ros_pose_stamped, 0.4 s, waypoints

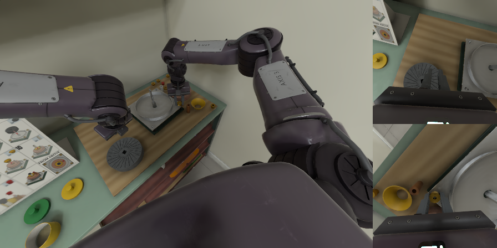R 596 -213 935, 0 0 -100, 29 96 0, 26. L 487 106 1016, 44 25 -86, 50 -87 0, 15. Base. Head -25 54. Camera 122 -32 1441, 52 -25 -82, -43 -90 0
right_pose: {position: {x: 0.5961, y: -0.2132, z: 0.9355}, orientation: {x: -0.146, y: -0.989, z: 0.001, w: 0.001}}
right_gripper: {position: 0.0259}
left_pose: {position: {x: 0.4872, y: 0.1060, z: 1.0159}, orientation: {x: -0.933, y: -0.249, z: -0.252, w: 0.067}}
left_gripper: {position: 0.0148}
base: {forward: 0.0000, left: 0.0000, turn_left: 0.000}
head: {pan: -0.441, tilt: 0.951}

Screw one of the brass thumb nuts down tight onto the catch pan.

right_pose: {position: {x: 0.5969, y: -0.2133, z: 0.9354}, orientation: {x: -0.143, y: -0.990, z: 0.001, w: 0.002}}
right_gripper: {position: 0.0379}
left_pose: {position: {x: 0.4877, y: 0.1061, z: 1.0156}, orientation: {x: -0.933, y: -0.249, z: -0.252, w: 0.067}}
base: {forward: 0.0000, left: -0.0001, turn_left: 0.000}
